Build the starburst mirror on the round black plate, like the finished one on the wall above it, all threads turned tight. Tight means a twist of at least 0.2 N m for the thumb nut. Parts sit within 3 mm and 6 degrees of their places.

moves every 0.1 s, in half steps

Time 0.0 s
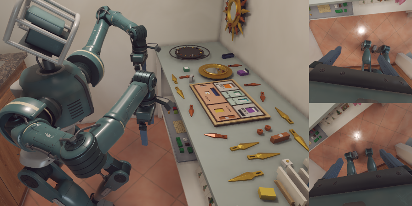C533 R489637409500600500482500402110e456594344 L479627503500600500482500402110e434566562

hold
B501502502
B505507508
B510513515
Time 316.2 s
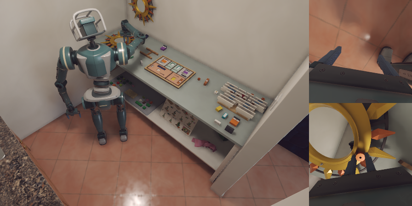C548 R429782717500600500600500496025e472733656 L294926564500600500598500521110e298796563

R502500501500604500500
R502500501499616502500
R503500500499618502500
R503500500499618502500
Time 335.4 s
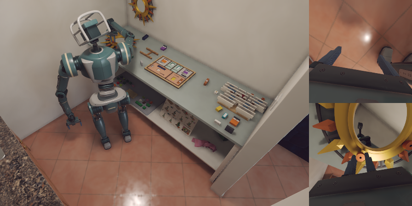C548 R394780715501600498600499505025e445735662 L304926535500600500591500542110e309796534

R497504500
hold
R500504500
R500504500
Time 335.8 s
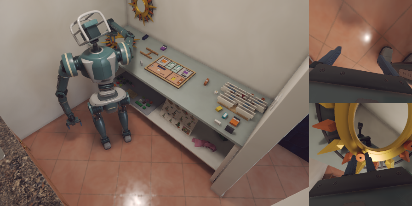C548 R394781715501600498600499505025e445736662 L304926535500600500591500542110e309796534

R500504500
R500502500
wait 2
R500502500500524500500
R500502500500552500500
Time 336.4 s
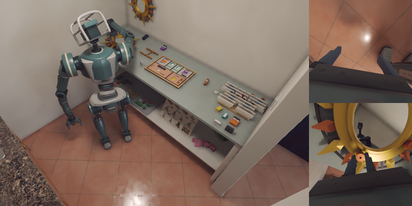C548 R394781715501600499600499499025e445736662 L304926535500600500591500542110e309796534

R500502500500584500500
R500502500499606502500
R500502500499616502500
R501502498499620502500
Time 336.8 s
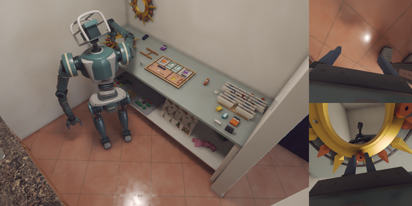C548 R394781715500600498576499435025e445737662 L304926535500600500591500542110e309796534

R501502498499620502500
R501502498499620502500e501516498
R501502498499620502500
R501502498499620502500
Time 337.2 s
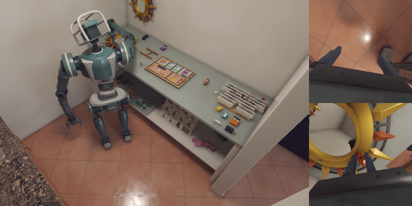C548 R394781715498600499500499400025e445740662 L304926535500600500591500542110e309796534

R501502498497620500500
R501502498497620500500
R501502498497622500500
R501502498499622502500
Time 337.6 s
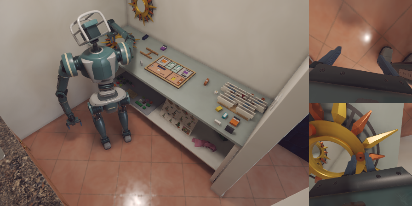C548 R394781715499600501424500435025e445741661 L304926535500600500591500542110e309796535

R501502498499620502500e495518496
R500502497497620503500
R500502497497620503500
R500502497496620502500
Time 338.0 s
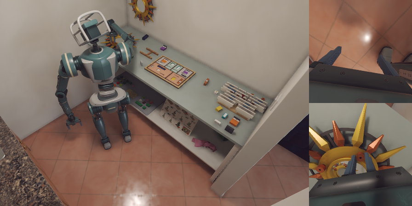C548 R394781715499600503401499516025e444744661 L304926535500600500591500542110e309796534

R500502497497620500500
R500502497499620502500
R500502497499620502500
R500502497499620502500
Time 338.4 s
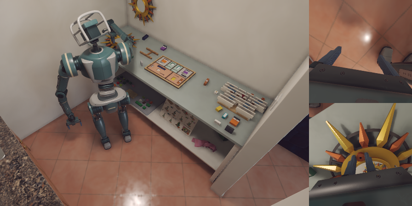C548 R394781715501600502448499585025e442746660 L304926535500600500591500542110e309796534

R498502499499620502500
R498502499497616503500
R500502500497598503500
R500502500499572502510
